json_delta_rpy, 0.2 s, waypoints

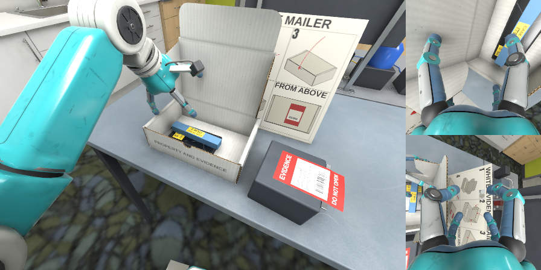R 580 48 350, 55 49 -68, 67 -74 1, 66, tips 0 -40 123, 39 0 123, 0 40 123, -40 0 123. L 496 171 123, 57 -13 -81, -60 -74 -30, 126, tips 0 72 123, 73 0 123, 0 -73 123, -73 0 123. Base. Head 14 46. Camera 152 19 351, 68 17 -72, 24 -97 0

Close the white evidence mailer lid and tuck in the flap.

{"right": {"position": {"x": 5.1, "y": -0.7, "z": -22.6}, "rotation": {"roll": 0.0, "pitch": -0.1, "yaw": 0.2}, "thumb": {"thumb_x": 0.0, "thumb_y": -0.5, "thumb_z": 0.1}, "index": {"index_x": 0.7, "index_y": 0.0, "index_z": 0.2}, "middle": {"middle_x": 0.0, "middle_y": 0.3, "middle_z": 0.0}, "ring": {"ring_x": -0.4, "ring_y": 0.0, "ring_z": 0.1}}, "left": {"position": {"x": -0.6, "y": 1.1, "z": -13.1}, "rotation": {"roll": -2.1, "pitch": -0.2, "yaw": 0.1}, "thumb": {"thumb_x": 0.0, "thumb_y": 0.9, "thumb_z": -0.5}, "index": {"index_x": 0.9, "index_y": 0.0, "index_z": -0.4}, "ring": {"ring_x": -6.8, "ring_y": 0.0, "ring_z": -3.0}}, "base": {"forward": 0.2, "left": 0.0, "turn_left": 0.0}, "head": {"pan": -0.5, "tilt": -0.1}}
